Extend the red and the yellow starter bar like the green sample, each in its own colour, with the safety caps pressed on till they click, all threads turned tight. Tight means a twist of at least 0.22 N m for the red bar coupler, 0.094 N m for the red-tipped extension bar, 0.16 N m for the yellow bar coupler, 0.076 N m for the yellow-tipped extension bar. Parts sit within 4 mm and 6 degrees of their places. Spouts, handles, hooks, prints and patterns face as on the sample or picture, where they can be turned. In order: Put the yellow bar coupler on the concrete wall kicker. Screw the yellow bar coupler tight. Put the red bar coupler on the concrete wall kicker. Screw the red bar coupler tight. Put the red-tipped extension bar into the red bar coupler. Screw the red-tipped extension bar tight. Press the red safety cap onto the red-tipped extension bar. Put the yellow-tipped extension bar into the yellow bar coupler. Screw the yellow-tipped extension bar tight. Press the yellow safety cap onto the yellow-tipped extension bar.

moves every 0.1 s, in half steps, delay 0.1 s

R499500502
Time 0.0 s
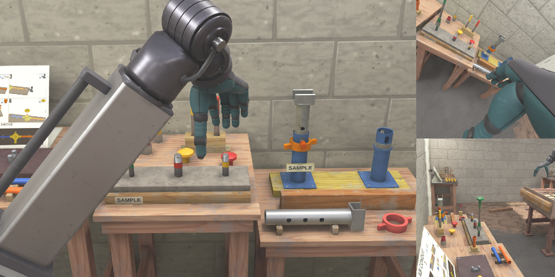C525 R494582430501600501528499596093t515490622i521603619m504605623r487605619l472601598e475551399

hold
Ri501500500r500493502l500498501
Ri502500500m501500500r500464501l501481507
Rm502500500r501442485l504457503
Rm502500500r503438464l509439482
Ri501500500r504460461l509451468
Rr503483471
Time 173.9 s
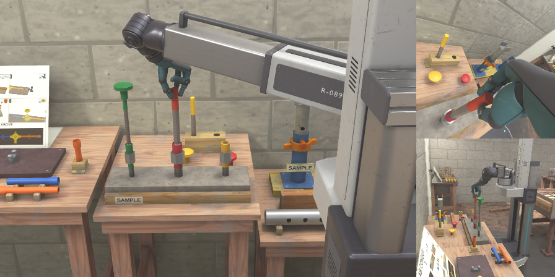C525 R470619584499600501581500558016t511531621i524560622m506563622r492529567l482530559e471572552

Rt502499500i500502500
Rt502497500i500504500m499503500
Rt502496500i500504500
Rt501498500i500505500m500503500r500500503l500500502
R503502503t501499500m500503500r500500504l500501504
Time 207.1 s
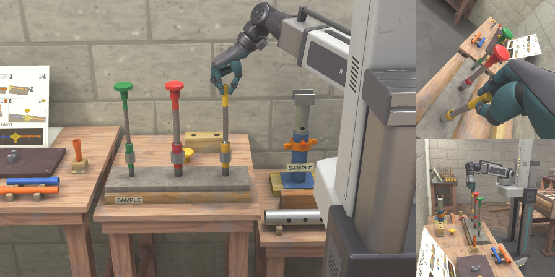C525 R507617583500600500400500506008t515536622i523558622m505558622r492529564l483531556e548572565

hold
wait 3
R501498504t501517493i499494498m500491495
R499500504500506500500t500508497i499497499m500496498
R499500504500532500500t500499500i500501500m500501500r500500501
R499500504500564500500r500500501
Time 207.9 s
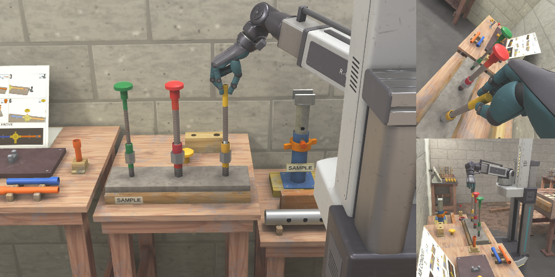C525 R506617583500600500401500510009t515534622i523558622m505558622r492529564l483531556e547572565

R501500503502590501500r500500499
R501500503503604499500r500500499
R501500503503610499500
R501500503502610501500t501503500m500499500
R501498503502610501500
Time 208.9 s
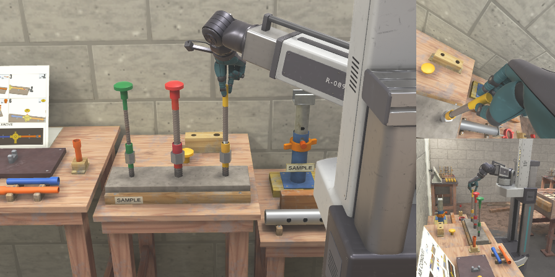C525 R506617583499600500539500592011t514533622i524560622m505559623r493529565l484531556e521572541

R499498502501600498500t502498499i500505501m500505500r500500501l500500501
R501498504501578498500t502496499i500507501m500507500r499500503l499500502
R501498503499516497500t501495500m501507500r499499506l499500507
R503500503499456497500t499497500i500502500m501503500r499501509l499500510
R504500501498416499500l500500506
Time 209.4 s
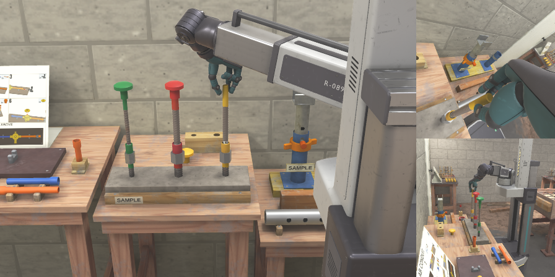C525 R506617583500600501576499565022t516529621i524567623m506567622r492529571l482531562e507572547

R504500501497398501500r500502505l500500506
R504500501499390502500r500501503l500501506
R504498501499390502500t500500501r500501503l500501502
R502498501499390502500l500501502
R501500503501390503500l500501502
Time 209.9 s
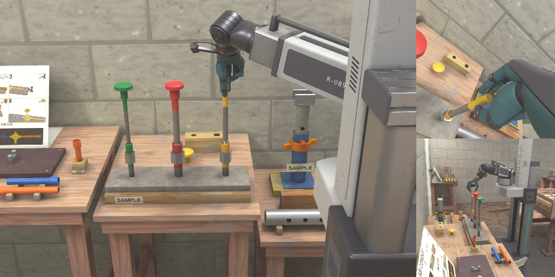C525 R506617583501600499499501600022t515529622i524566623m506567623r492531577l482532568e526572540

R503500503501390504500
R503498503499390504500t500502500i500498500m500499501
R503498503499390504500t500506499i500494499m500496500
R502498505499392504500t500506500m500495500
R503498503499402504500t500502500i500498500m500497500
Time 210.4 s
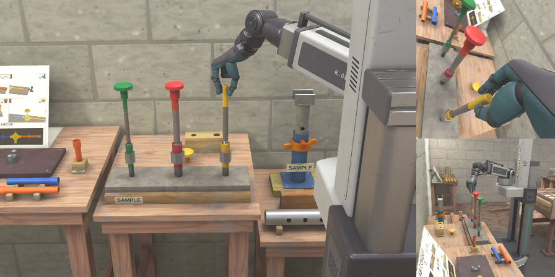C525 R506617583501600500416501554016t516532622i524562623m506564623r492531578l482532570e545572550

R502498505499422504500t500509497i499498500m500497499r500500498l501500499
R501498504499482502500t501520491i499492498m500492496r500499496l501499496
R501500503498544499500t503528486i498487496m499487494
R500500500498586499500t502523489i499490497m499492496r500499496l502499496
R499498502500604500500t502520491m500495498r500499496l502500496
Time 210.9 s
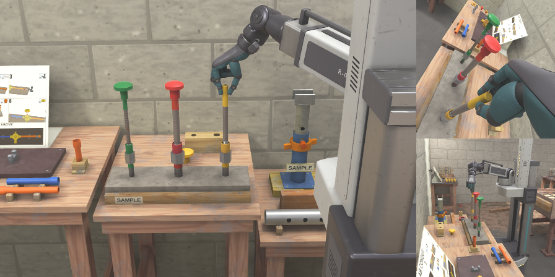C525 R507618583501600500407501538008t516536621i524559622m506557621r492530575l482531567e547572558

R499498502502610501500t503521491i498490497m500495498r500499496l501500496
R499498504502610501500t503520491r500499496l501499496
R499498504503610499500t503519492i498491498r500499496l500499496
R499498504503610499500t503518493i499492498m500496498r500499496l500500496
R499498504503612499500t503516494r500499496
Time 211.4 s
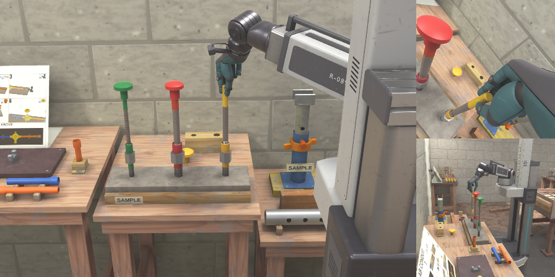C525 R506618583500600499480501598008t515535621i523559622m506558621r492529570l484530560e536573541

R499498504503612499500t503514495i499495498m500498499r500499496l500500498
R499498504503612499500t503510496i499497499m500499500r500500496
R499498504501608498500t503507498i499498500m500499500r500500498l500500499
R499498504501598498500t501502500i500499500m500499500r500500501l500500501
R501496504501578498500t500499500i500499500m500499499r500500502
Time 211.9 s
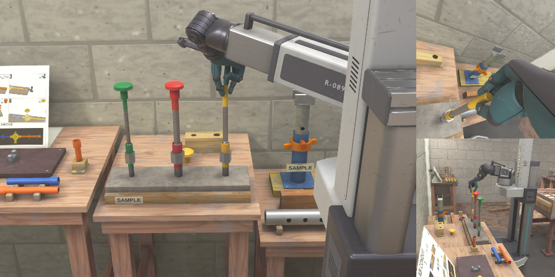C525 R506618583499600500571500571010t515535622i524560622m506559622r492528566l483531557e511572545

R501498504499518497500i500499500m500500499
R501500504498456499500t501499499i500501500m500500499
R504498501498416499500m500500499
R503498503500398500500t501497500i500503501m500502500
R501500503499392502500t500496500i500506500m500506500r500501503l500500502
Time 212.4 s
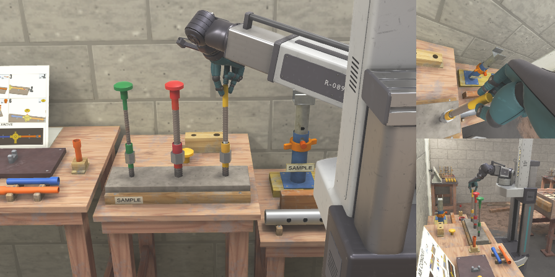C525 R506617583501600500555500583013t515533621i524561623m506560621r492528568l483531558e511572545

R501500503499390502500m501508501r499502505l500501505
R504500501499390502500m500505501r499502508l500501507
R504500501499392504500i500501500r499502507l499501507
R503500503499392504500t500500501m500499501r500501503l499501505
R503498503499390504500t500501501i500495499m500501501r500501503l499501506
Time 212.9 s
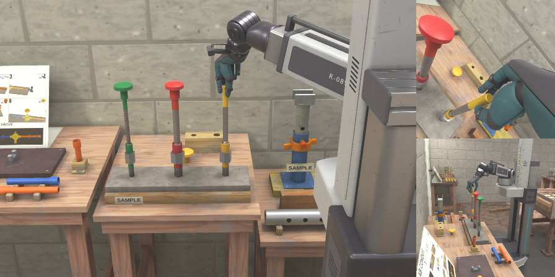C525 R506618583501600500460500592023t515529621i524566623m506567622r491530576l482531566e535573541

R503498503499390504500t500504500i500494499m500497500
R501498503499392504500t500505500m500496500
R501498503497402503500t500505500
R501498504497424503500t501500500m500496500
R501500504497484501500t500501499i500503500m500501500
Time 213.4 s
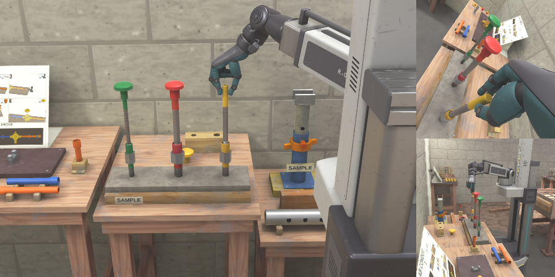C525 R506617583500600501403500522015t515532623i524560622m506563623r491531579l482532570e547572558

R501500503497546501500t500510497i499499500m500497499r500500498l501500499
R503500499498586499500t501521491i498493498m500492496r500499496l501499496
R502500501500602500500t504531485i498486496m499486494l502499496
R499500502500610500500t505530485i498486496r500499496l502499496
R499498504502610501500t506526487i498487496m500492496r500499496l502500496
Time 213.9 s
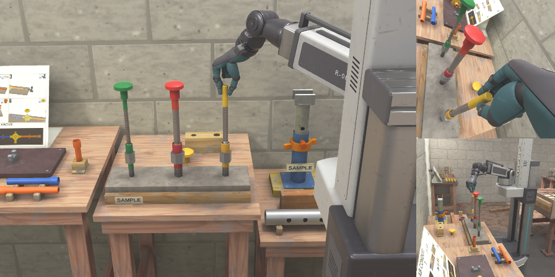C525 R507618583500600500428500570008t513536621i523559622m506558620r491530575l483531566e545573550

R499498504503610499500t506525488m500493497r500499496l501499496
R499498504503612499500t507522490i498491497m500495498r500499496l501499496
R499498504503612499500t506517493i499494498m500497499r500499496l501499496
R499498504501612498500t506512496i499497499m500499500r500499496
R499498504501612498500t506509497i500498499m501501500r500499496l500500498
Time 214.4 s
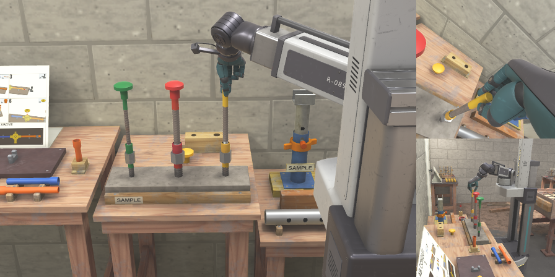C525 R506618583500600500530500596008t512536621i523559622m506558621r492529570l484530560e521573540

R501498504501610498500t504505498i500499499m500501500
R501498504501598498500t501502500i500499500m500499500r500501500l500500501
R501498504501582498500t499500500m500499500r500501502
R501498504499550497500t499500500i500499500
R501498504498520499500t500500499i499500500m500500499r500500501
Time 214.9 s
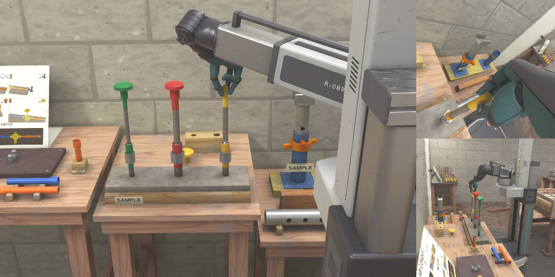C525 R506618583500600501587499550011t512534622i524560622m506560622r492529570l484530559e504572550

Rt501499499i500501500m500501499
Rt501497499i500503500m500503499
Rt502494500i500506500m500506500r500500502l500500503
R501500503500496500500t502496501m500508501r500501503l499501505
R501500503500468500500i500503500m500505502r500502505l499500505
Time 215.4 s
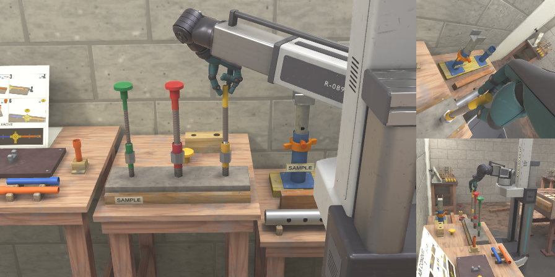C525 R506618583500600501588500548021t513529621i523565623m506566621r492529572l483530562e503572552

R504500501498436499500t502500501m500501501r499502505l499502507
R504500501498412499500
R504500501499398502500m500498500l500502505
R504500501499392502500r500500501
R504498501499390502500l500501502
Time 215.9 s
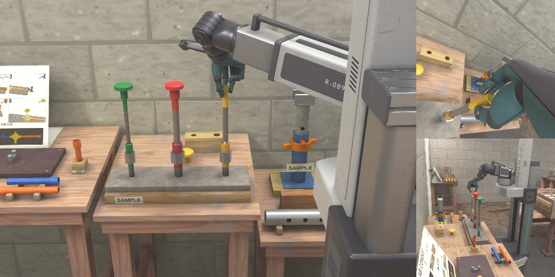C525 R506618583501600500529500596022t515529622i523566623m506567622r491531578l482532569e520572541

R502498501499390502500
R504500501501390504500
R503500503501390504500
R503498503499390504500t500502500i500499500l500500501
R503498503499390504500t500505500i500496500m500496501
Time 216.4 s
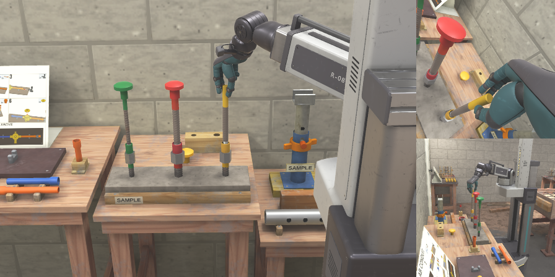C525 R506618583501600500443500582022t515529622i523566623m506566622r491531579l482532570e539573543

R503498503499392504500i500496500
R503498503499402504500t500504500i500495499m500496500
R501498504499422504500t500503499i500499500m500499499
R501498504499482502500t501512495i499495499m500495497r500499496l501500498
R501500503498544499500t502522491i499492498m500491496l501499496
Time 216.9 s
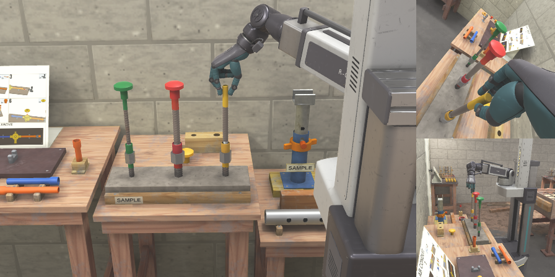C525 R506618583500600501401500515015t516532622i523561623m506562623r491531579l482532570e548573562

R503500499498586499500t503527487i498488496m500489495r500499496l502499496
R500500500500604500500t503524489i499490497m500493497r500499496l502499496
R497498501502610501500i498489497r500499496l502500496
R497498501502610501500r500499496l501499496
R499498504503610499500t504522491r500499496l501499496
